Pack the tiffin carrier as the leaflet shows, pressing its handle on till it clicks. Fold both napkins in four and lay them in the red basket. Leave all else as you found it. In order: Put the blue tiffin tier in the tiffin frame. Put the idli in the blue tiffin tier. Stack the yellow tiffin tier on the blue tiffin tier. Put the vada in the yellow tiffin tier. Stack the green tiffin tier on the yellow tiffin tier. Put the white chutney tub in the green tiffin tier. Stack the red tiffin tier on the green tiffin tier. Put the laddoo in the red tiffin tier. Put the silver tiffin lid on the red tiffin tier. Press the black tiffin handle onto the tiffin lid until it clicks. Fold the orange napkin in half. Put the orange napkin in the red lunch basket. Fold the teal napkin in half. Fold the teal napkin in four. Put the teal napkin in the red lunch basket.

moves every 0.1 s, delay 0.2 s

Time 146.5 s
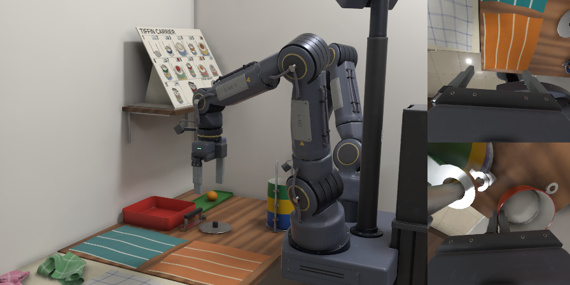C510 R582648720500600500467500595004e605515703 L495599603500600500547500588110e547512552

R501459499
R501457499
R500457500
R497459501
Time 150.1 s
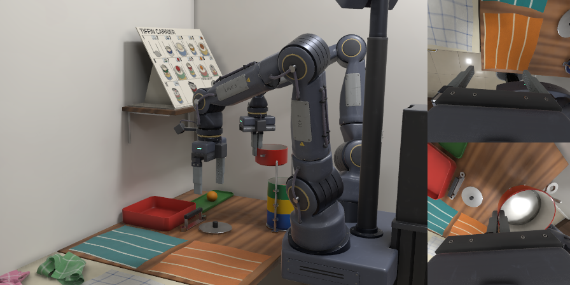C510 R537597697500600501597500525004e612511691 L495599603500600500547500588110e548512552

R513499493
R506499496
hold
hold
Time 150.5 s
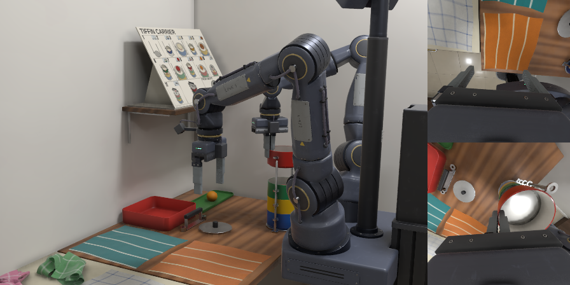C510 R544597693500600500597500525004e618511692 L495599603500600500547500588110e548512552

hold
R502500500
R502501500
R501503500
R501504500
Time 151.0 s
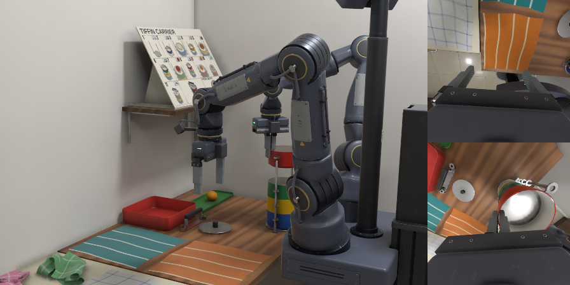C510 R545597693500600500597500525004e618511692 L495599603500600500547500588110e548512552

R501504499
R501504499
R501505499
R501505500
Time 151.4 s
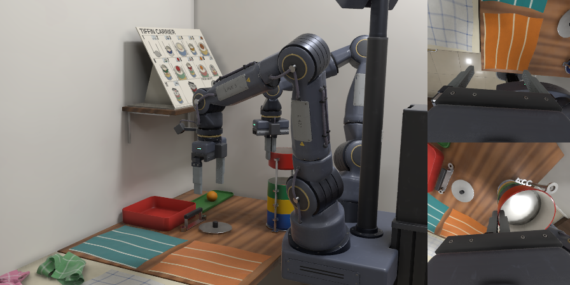C510 R545599693500600500597500525004e617511692 L495599603500600500547500588110e548512552

R501504500
R501504500
R502504499499500500500
R501504499
